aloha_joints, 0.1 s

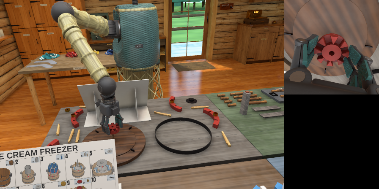R joints 112 24 33 87 -58 -48 1, 829 -207 110, -1 0 -100, -62 79 0, 70. Torso joints 746. Base. Camera 1705 -115 696, -90 7 -43, 10 99 -5
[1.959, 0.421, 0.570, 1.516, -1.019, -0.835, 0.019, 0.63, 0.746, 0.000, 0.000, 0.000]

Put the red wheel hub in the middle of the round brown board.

[1.962, 0.430, 0.570, 1.525, -1.022, -0.816, 0.027, 0.58, 0.746, 0.000, 0.000, 0.000]
